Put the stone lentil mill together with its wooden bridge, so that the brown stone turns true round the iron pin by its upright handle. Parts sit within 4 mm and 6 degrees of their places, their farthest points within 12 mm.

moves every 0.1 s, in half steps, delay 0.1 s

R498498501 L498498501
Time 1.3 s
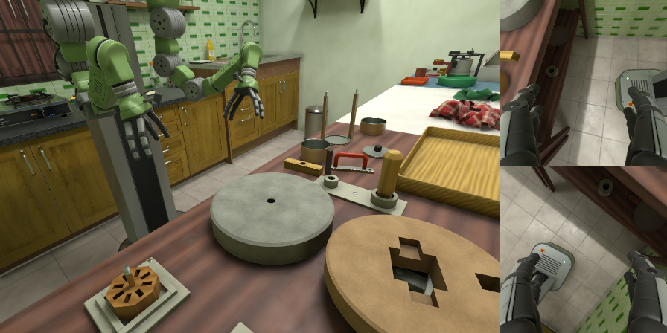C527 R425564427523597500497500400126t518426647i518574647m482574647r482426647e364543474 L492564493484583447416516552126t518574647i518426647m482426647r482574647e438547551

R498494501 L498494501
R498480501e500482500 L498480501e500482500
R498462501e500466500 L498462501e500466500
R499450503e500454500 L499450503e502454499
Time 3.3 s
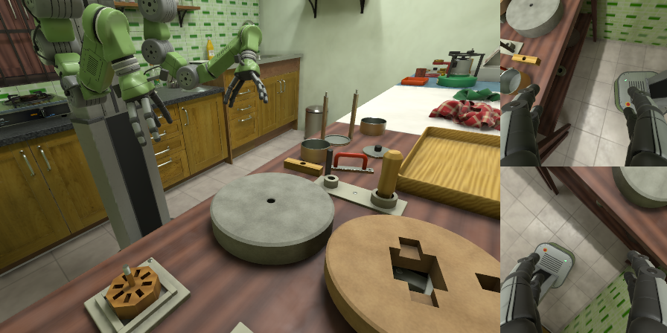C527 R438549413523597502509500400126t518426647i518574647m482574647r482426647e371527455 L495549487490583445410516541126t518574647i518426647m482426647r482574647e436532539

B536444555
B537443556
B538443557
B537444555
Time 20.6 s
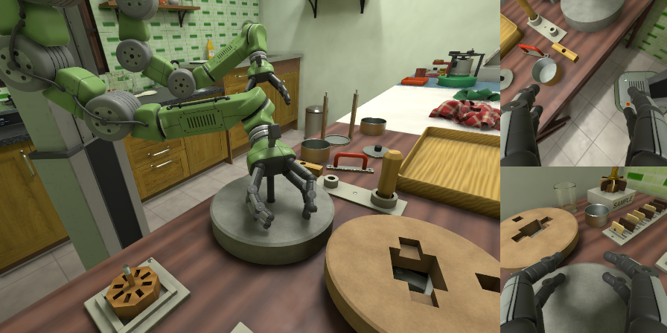C527 R514567342521555419403501476060t518462647i518538647m482538646r482462647e425532391 L513549470512583446401516503126t518574647i518426647m482426647r482574647e438531493

R487536493
hold
hold
hold
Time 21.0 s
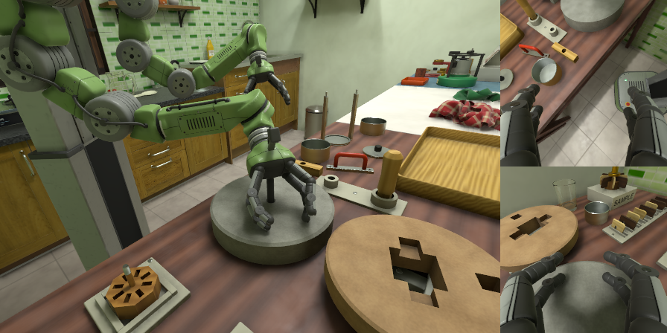C527 R514568342521555419403502476060t518462647i518538647m482538646r482462647e425532390 L513548470512583446401516503126t518574647i518426647m482426647r482574647e438531493

R489530493t500494500i500506500m500505500r500495500
R491522492t500489500i500511500m500511500r500489500
R494506494t500484500i500516500m500516500r500484500
R500486494t500483500i500518500m500518500r500482500
R503458491487500500500t500482500i500519500m500519500r500481500
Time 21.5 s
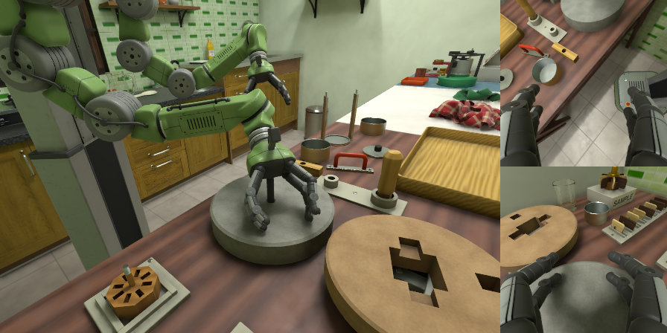C527 R514568342520555419403501477079t518452647i518547647m482547647r482453647e425532391 L513549470512583446401516503126t518574647i518426647m482426647r482574647e438531493

R508436485498498501500t500487500m500514500r500486500
R513444475514498504500
R520466464526496509500
R529482458533494511500
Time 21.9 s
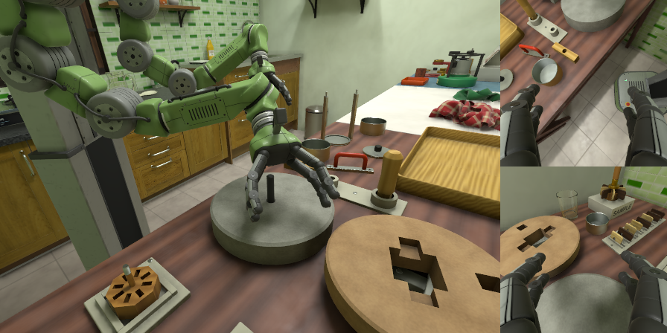C527 R516558338519557420403499476115t518434647i518565647m482565647r482435647e427529390 L514549469512583446401516503126t518574647i518426647m482426647r482574647e438531493

R533490456535492512500
R533494456537494512500
R531496457537494512500
R529494458537494512500
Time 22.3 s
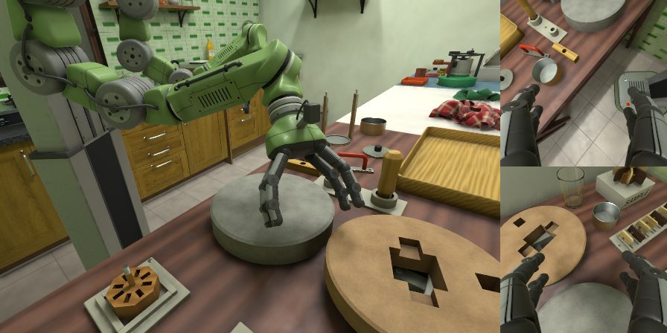C527 R523557330516577438404497471116t518434647i518565647m482566647r482434647e438523384 L514549469512583446401516503126t518574647i518426647m482426647r482574647e438531493

R529494458535494512500
R529494458535494510500
R531496457536494510500
R531496457537494512500
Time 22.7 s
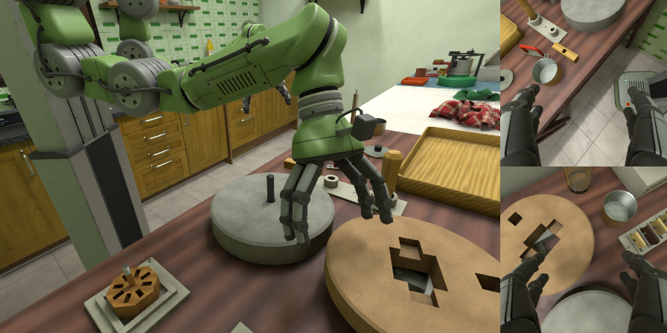C527 R530556321511591461406497466116t518434647i518566647m482566647r482434647e452514374 L513549469512583446401516503126t518574647i518426647m482426647r482574647e438531493

R531498457537494512500
R529504458535494510500
R526510463531494507500
R518522471523496506500
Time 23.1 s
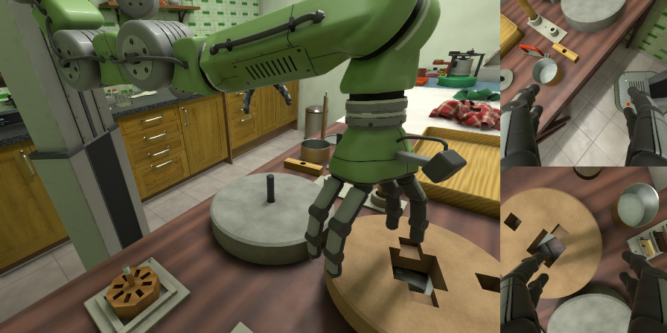C527 R536557312503599487408498462116t518434647i518566647m482566647r482434647e467499358 L514549469512583446401516503126t518574647i518426647m482426647r482574647e438531493

R511530482514498504500
R505524494506498500500
R500512500
R499504503499500498500
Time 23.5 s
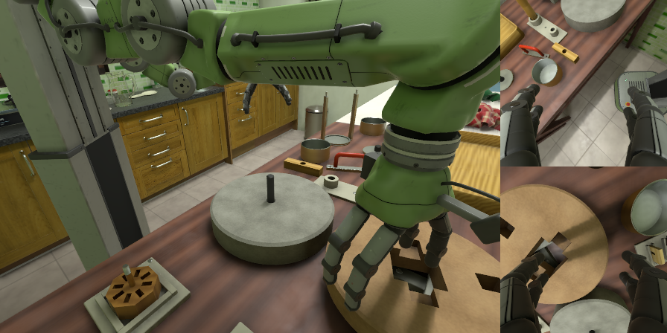C527 R539563308499600500409499459116t518434647i518566647m482566647r482434647e475491350 L514549469512583446401516503126t518574647i518426647m482426647r482574647e437531493

hold
hold
hold
hold
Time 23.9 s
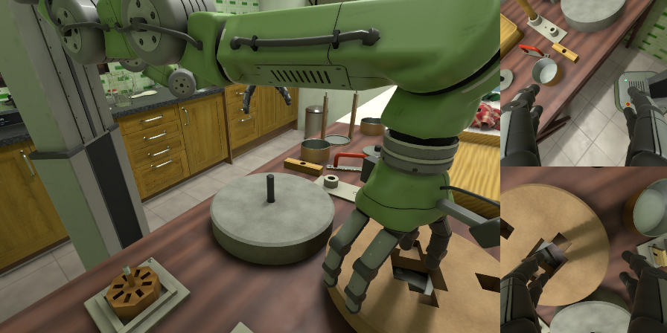C527 R539564308500600500409500459116t518434647i518566647m482566647r482434647e475492349 L513549469512583446401516503126t518574647i518426647m482426647r482574647e438531493

hold
hold
R495496506
hold
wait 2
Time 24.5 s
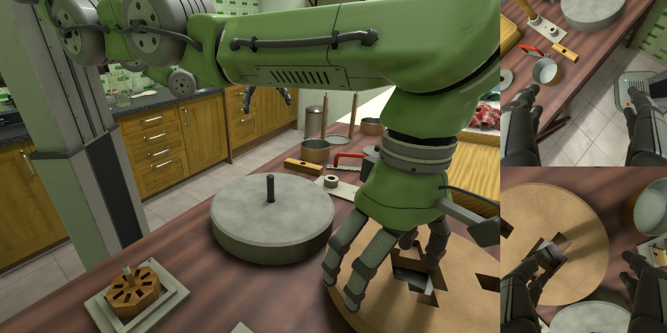C527 R539564308500600500409500459116t518434647i518566647m482566647r482434647e474492350 L513549469512583446401516503126t518574647i518426647m482426647r482574647e438531493

R499504503
R499510504
R499520504
R499530504
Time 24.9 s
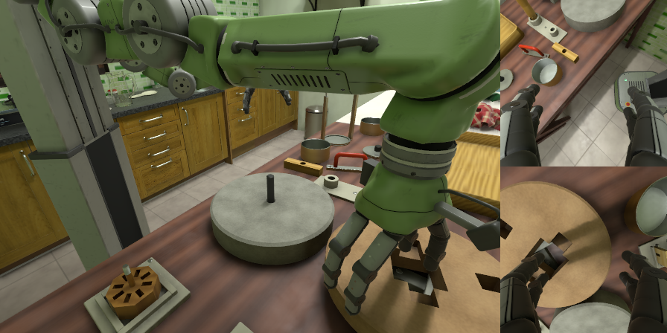C527 R540565309500600500409500459116t518434647i518566647m482566647r482434647e475492350 L513549469512583446401516503126t518574647i518426647m482426647r482574647e438531493

R499536503499500498500
R499536503
R496526501
R497512503
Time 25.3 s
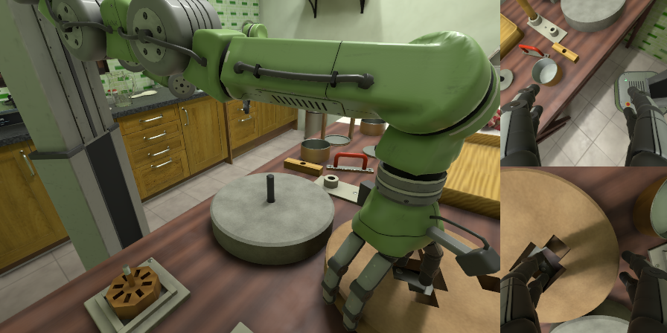C527 R540573309500600500409500459116t518434647i518566647m482566647r482434647e475495349 L513549469512583446401516503126t518574647i518426647m482426647r482574647e438531493

R497502503
R497498503
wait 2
Rt500505500i500496500m500496500r500504500
hold
Rt500505500m500496500r500504500
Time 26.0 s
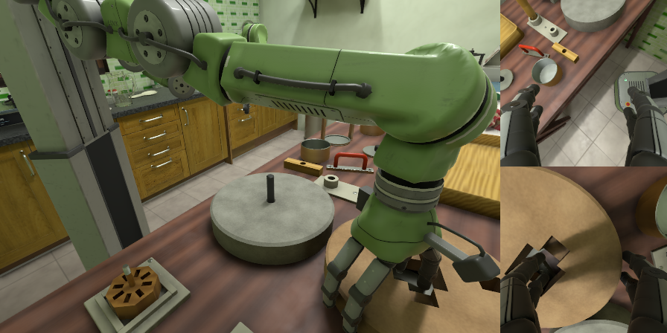C527 R540575309500600500409500459112t518436647i518564647m482564647r482436647e476495349 L513549469512583446401516503126t518574647i518426647m482426647r482574647e438531493

Ri500496500m500496500r500504500
Rt500502500m500496500r500504500
Ri500496500m500496500
Rt500502500i500501500m500496500r500504500
Rt500503500m500501500r500504500
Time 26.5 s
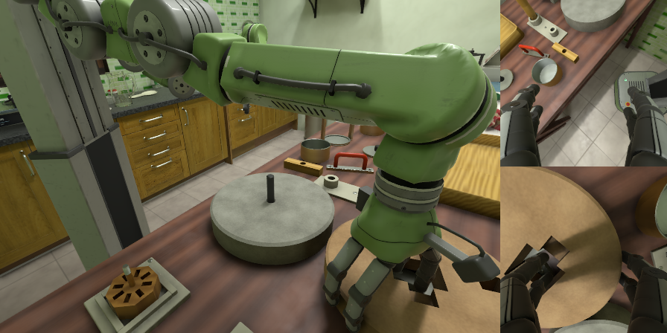C527 R540575309500600500409500459103t518441647i518559647m482559647r482442647e476496349 L513549469512583446401516503126t518574647i518426647m482426647r482574647e438531493

Rm500501500r500504500
Rt500503500r500504500
Rt500503500i500501500r500504500
Rr500504500
Rt500502500r500499500
Rt500502500i500501500r500499500
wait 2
Rt500497500m500499500r500501500
Rt500505500i500488501m500487501r500512500
Rt500516500i500471502m500471501r500528499
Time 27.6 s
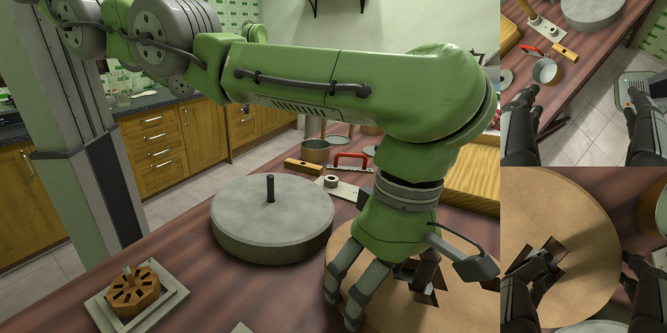C527 R540575309500600500409500459100t518447647i518562647m482560647r482445647e476495349 L513549469512583446401516503126t518574647i518426647m482426647r482574647e438531493

Rt500529497i500456497m500455496r500543493
Rt500528497i500455496m500453495r500546492
Rm500454494
hold
hold
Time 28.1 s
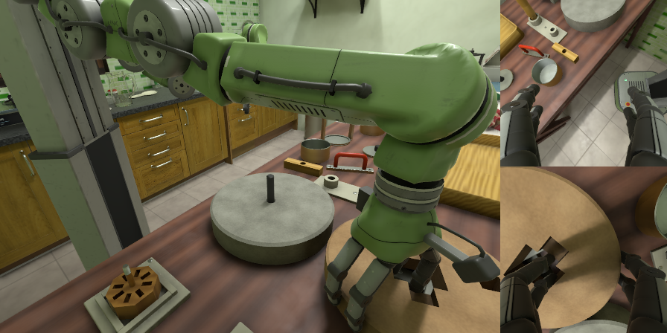C527 R540575309500600500409500460090t517450647i518556648m482556647r482449647e476495349 L513549469512583446401516503126t518574647i518426647m482426647r482574647e438531493

hold
R497492503
R497486503
R497470503
R497454503
R499440503e501488502 Le503498501
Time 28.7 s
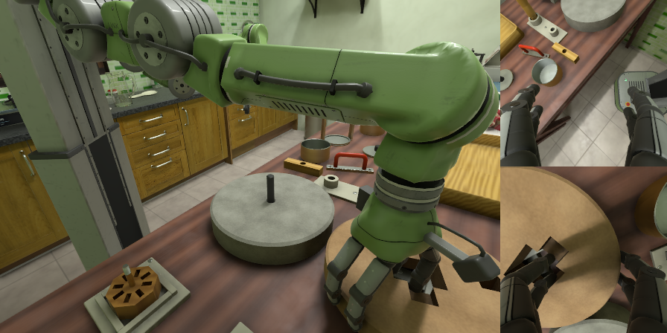C527 R540574309500600500408500460090t517450647i518556648m482555647r482448647e475496350 L514549469512583446401516503126t518574647i518426647m482426647r482574647e438531493

R499434503
R495436506i500458495
R498448507i500462494
Rt500520496i500470496m500462494r500542491
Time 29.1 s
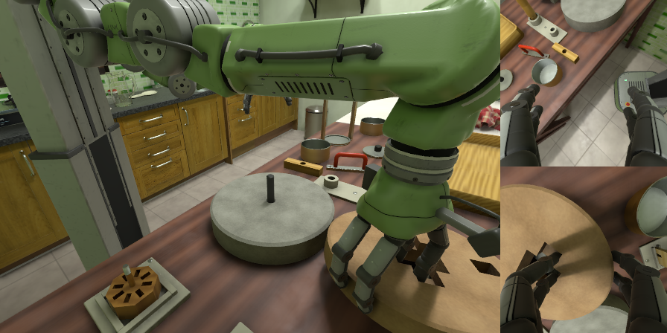C527 R540565308499600499408499461070t519459647i518545649m482549648r482451648e474494350 L514549469512583446401516503126t518574647i518426647m482426647r482574647e437531493

R495486504i500474497r500539492
Rm500464494r500537493
Rt500522496r500534494
R494488502
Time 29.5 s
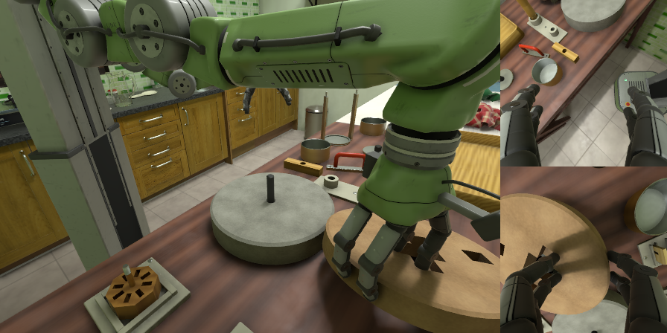C527 R540563309500600500408500460069t519457648i518542649m482547648r482456647e474493350 L514549469512583446401516503126t518574647i518426647m482426647r482574647e437531493

R495484504
R495476504
R495462504
R490446507497496499500
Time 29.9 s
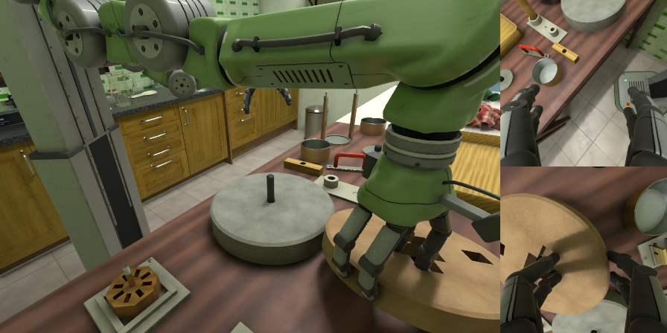C527 R540562309500600500409500460069t518457648i518542649m482547648r482456647e474493350 L514549469512583446401516503126t518574647i518426647m482426647r482574647e437531493

R477434522499486498500
R461440543502476499500t500527491i500460481m500453480r500539482
R452474555503470501500t500528490i500467482m500469484r500531485
R453486557501468502500t500494504i500503503m500509506r500489507
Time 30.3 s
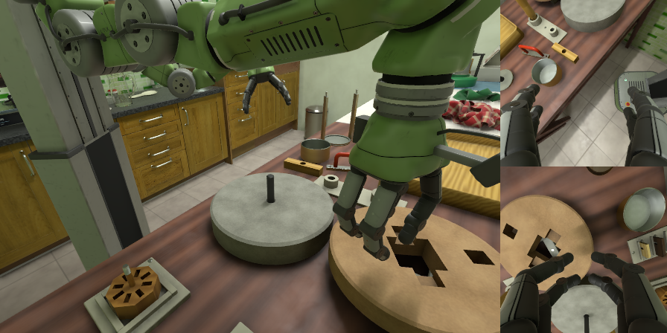C527 R536550312501600499413501451017t518481643i518514644m482510641r482492640e470492354 L513548469512583446401516503126t518574647i518426647m482426647r482574647e437531492

R468496537501478504500t500490507i500511510m500508508r500490509
R484500517t500494505m500506506r500492507
R494506506503498503500i500501503m500499502r500500503
Rt500505500i500496500m500495500r500504500
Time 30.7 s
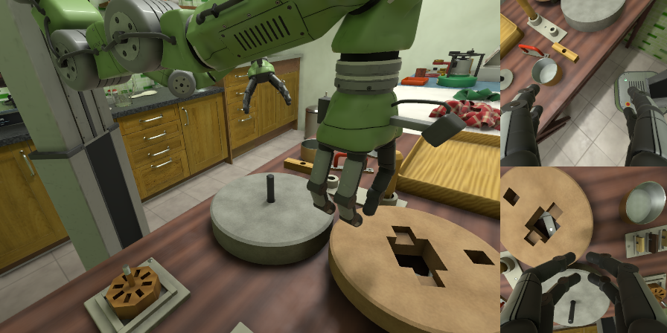C527 R530548320501600499421500439015t518481646i518512646m482514646r482487646e463495359 L513549469512583446401516503126t518574647i518426647m482426647r482574647e438531493

R496500501t500505500i500495500m500495500r500505500
Rt500505500i500495500m500495500r500506500
Rt500505500i500495500m500495500r500505500
Rt500505500i500496500m500495500r500505500
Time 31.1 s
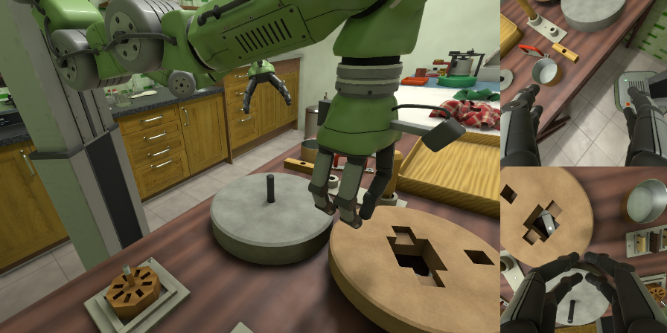C527 R530549320500600500421500438005t518488646i518508647m482509647r482491647e464495359 L513549469512583446401516503126t518574647i518426647m482426647r482574647e437531492

R499502503t500504500i500497500 L499504503
R499516503t500505500e502518499 L498516501e503518501
R498530501t500504498i500493497m500492496r500508496e502534499 L498530501e503534501
R496536501t500515492i500477487m500476487r500524487e502540499 L498538501e504540501
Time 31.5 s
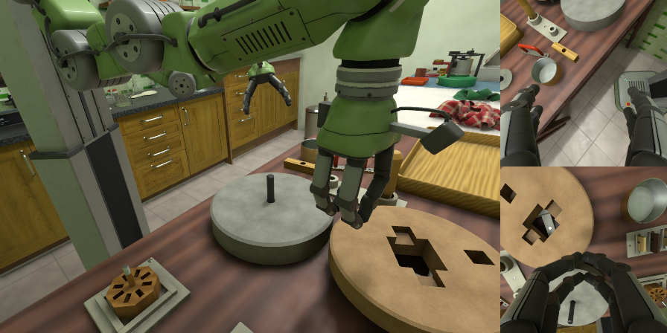C527 R530550320500600500421500438000t518492647i518506647m482507648r482494648e464496359 L513550469512583446401516503126t518574647i518426647m482426647r482574647e437532493

R498528501t500509495i500484492m500483492r500516492e502530499 L499530503e504532501
Rt500503499i500494498m500493498r500507498 L499516503
R497502503t500502499i500495498m500494498r500505498
Rt500502499i500496498 L496498501
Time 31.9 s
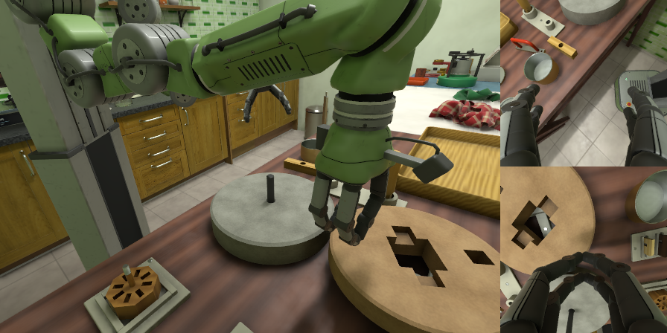C527 R530557320500600500421500438000t518493646i518504647m482506647r482495647e464502359 L514557469512583446401516503126t518574647i518426647m482426647r482574647e438539493

Rm500494497r500506497
hold
Rr500505497
Rt500492502i500507502m500506501r500494501
R498496501t500467504i500535505m500534504r500466504
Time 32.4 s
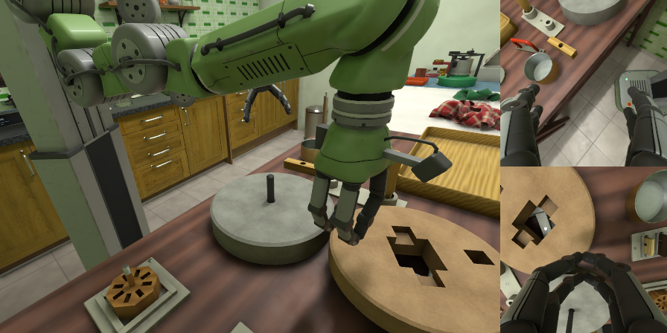C527 R530556320500600500421500438000t518492646i518505647m482506647r482494647e464502359 L513557469512583446401516503126t518574647i518426647m482426647r482574647e438539493

Rt500450502i500552503m500557501r500443501
Rt500451498i500555498m500555498r500445498
Rt500468496r500464495
Rm500515496r500485496
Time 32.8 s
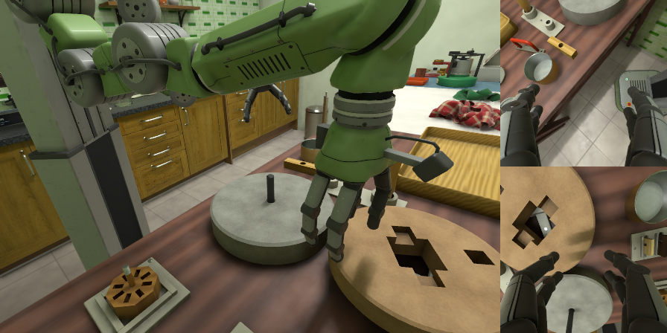C527 R530556320500600500421500438085t518447650i518548651m482552651r482448651e464502359 L513557469512583446401516503126t518574647i518426647m482426647r482574647e438539492

Rt500495499
Ri500502499
Rt500501500
Rm500499500r500501500
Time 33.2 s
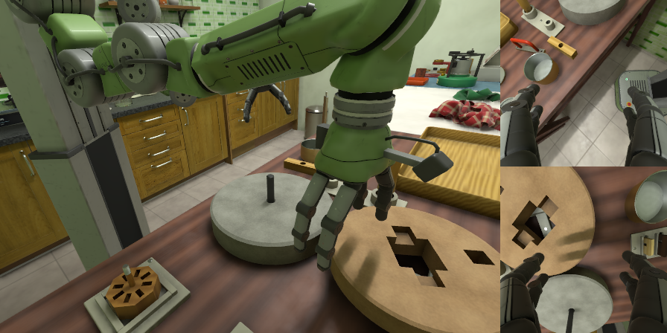C527 R530556320500600500421500438118t518433647i518566647m482567647r482433647e464502359 L513557469512583446401516503126t518574647i518426647m482426647r482574647e438539492

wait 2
R499496503
R499492503
R497488503
R496484501
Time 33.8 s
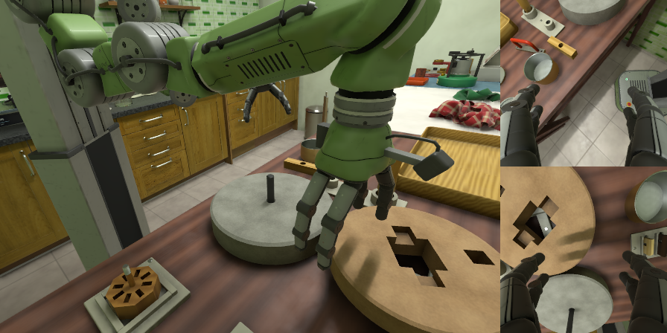C527 R530556320500600500421500438117t518434647i518566647m482566647r482434647e464502359 L513557469512583446401516503126t518574647i518426647m482426647r482574647e438539492

R502480499e509498495
R509478495e515496493
R519490492500502500500e522496489 Le504500501
R526502488e527492485 Le502496499
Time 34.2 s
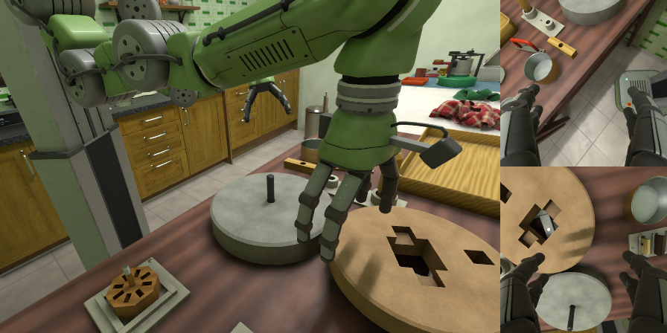C527 R531552319500600500421500438117t518434647i518566647m482566647r482434647e465501358 L513557469512583446401516503126t518574647i518426647m482426647r482574647e438539493

R529514485500502500500e529492485 Le502496499
R529518485499502498500
R529524485499504498500
R527526487
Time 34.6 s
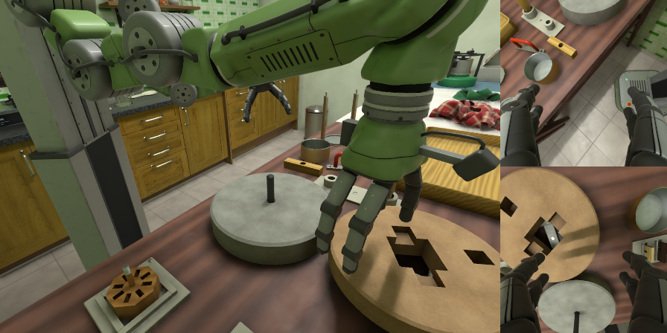C527 R537555316500600500420500440117t518434647i518566647m482566647r482434647e471499355 L514557469512583446401516503126t518574647i518426647m482426647r482574647e437539493

R524526488
R520526490499502498500
R515524493
R511522495
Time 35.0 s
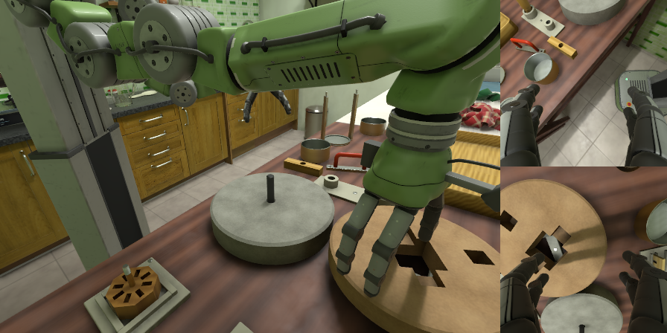C527 R543561313500600501419500441117t518434647i518566647m482566647r482434647e476498352 L513557469512583446401516503126t518574647i518426647m482426647r482574647e437539493

R506518498
R500514500
R499510503
R499506503
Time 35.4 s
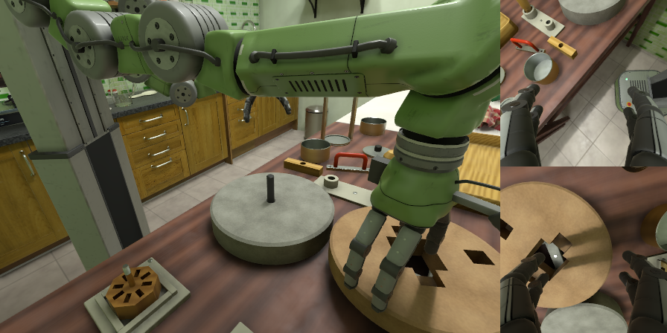C527 R545566312500600501419500442117t518434647i518566647m482566647r482434647e478498351 L514557469512583446401516503126t518574647i518426647m482426647r482574647e437539493

R497502503
R496500501
hold
hold
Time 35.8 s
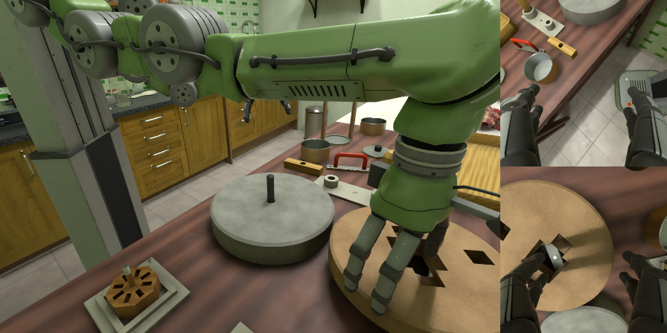C527 R545567312500600500419500441117t518434647i518566647m482566647r482434647e478498351 L513557469512583446401516503126t518574647i518426647m482426647r482574647e437539492

R497498503
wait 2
R495500504
R495506504498502501500
R495518504
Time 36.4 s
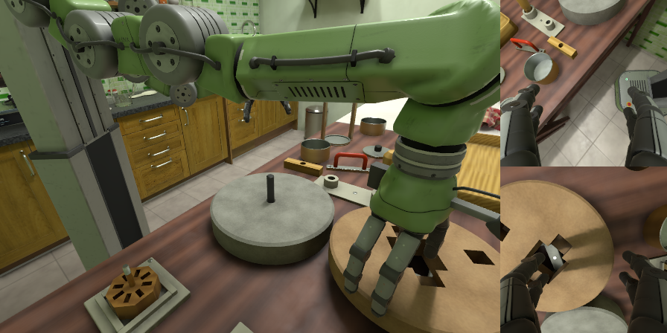C527 R545567312500600500419500442117t518434647i518566647m482566647r482434647e478498351 L513557469512583446401516503126t518574647i518426647m482426647r482574647e437539493

R497528505
R495534506
R497534503
R496526501
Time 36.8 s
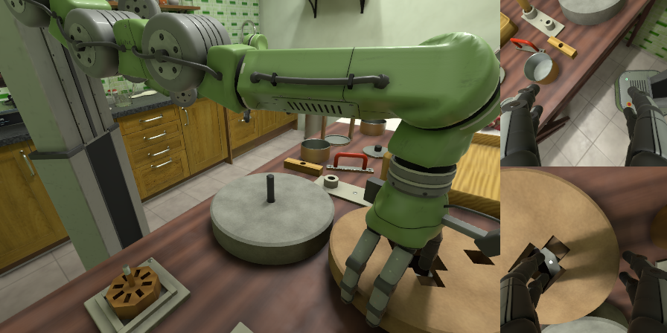C527 R545574312500600500418500442117t518434647i518566647m482566647r482434647e478501351 L514557469512583446401516503126t518574647i518426647m482426647r482574647e437539493

R497514503
R497506503
hold
hold
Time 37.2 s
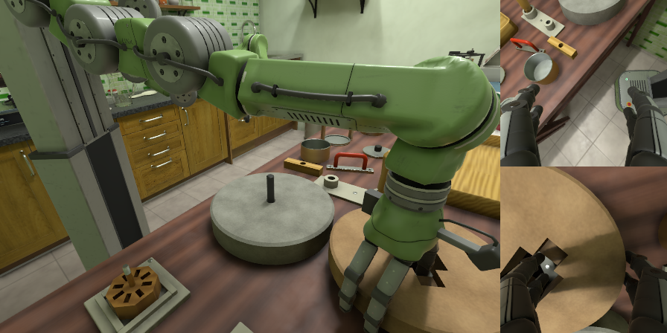C527 R545577312500600500418500442117t518434647i518566647m482566647r482434647e479501351 L513557469512583446401516503126t518574647i518426647m482426647r482574647e437539492

hold
Rt500501500i500499500m500499500r500501500
Rt500504500i500495500m500496500r500504500
Rm500496500
Rt500504500i500496500m500496500r500504500
Ri500496500m500496500r500504500
Rt500502500i500496500m500496500r500504500
Rt500502500i500496500m500496500r500504500
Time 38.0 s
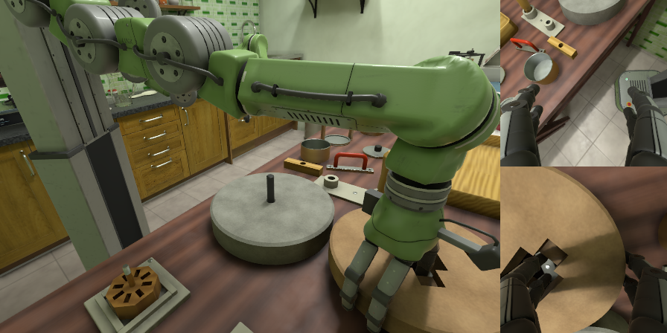C527 R545577312500600500418500442106t518439647i518561647m482561647r482439647e479501351 L513557469512583446401516503126t518574647i518426647m482426647r482574647e437539492

Rt500503500i500495500m500496500r500504500
Rt500503500i500501500m500501500r500504500
Rt500503500i500501500m500501500r500504500
Rt500503500r500504500
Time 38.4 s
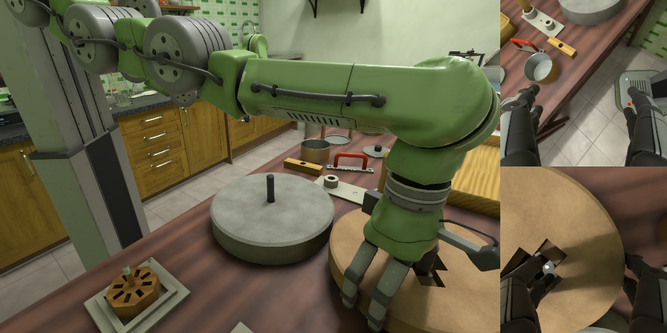C527 R545577312500600500418500442100t518442647i518559647m482559647r482445647e479501351 L513557469512583446401516503126t518574647i518426647m482426647r482574647e437539492

Rt500503500r500504500
Rt500503500r500504500
Rt500503500r500499500
Rr500499500
Rt500502500
Rt500499500
Rt500507500i500485501m500485501r500514500
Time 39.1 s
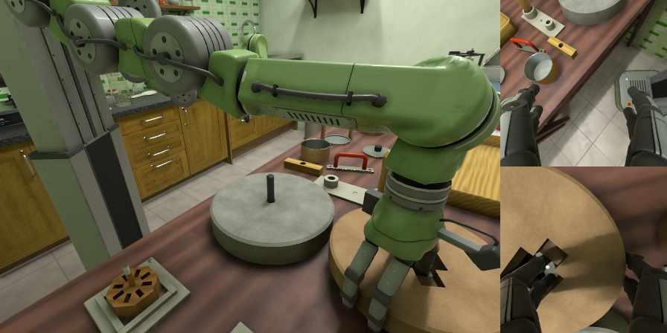C527 R545577312500600500418500442097t518447647i518560647m482560647r482446647e479501351 L513557469512583446401516503126t518574647i518426647m482426647r482574647e437539493

Rt500519500i500467500m500467500r500532498
Rt500531496i500451494m500451494r500547491
Rm500453494
Rt501529496i500454494
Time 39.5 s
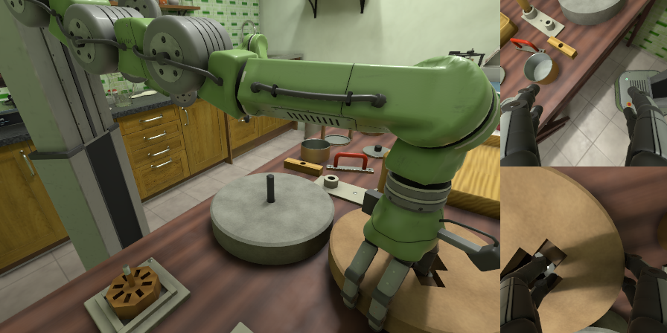C527 R545577312500600500418500442090t517450647i518556647m482556647r482449647e479501351 L513557469512583446401516503126t518574647i518426647m482426647r482574647e437539492

hold
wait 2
Re504488499 Le503500501
R495488504e504482499 L499492503e503492501
R495474504e502472499 L499478503e503478501
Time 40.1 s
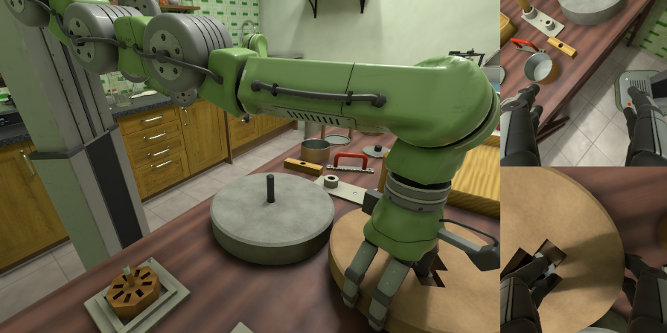C527 R545577312500600499418500442090t518450647i518556647m482556647r482449647e479501351 L513556469512583446401516503126t518574647i518426647m482426647r482574647e437539492

R497458503e502464499 L497464503e503466501
R499444503e504456499 L493460504e503464501
R499444504e503458497 L492470507e502470499
R499454504 L492484507
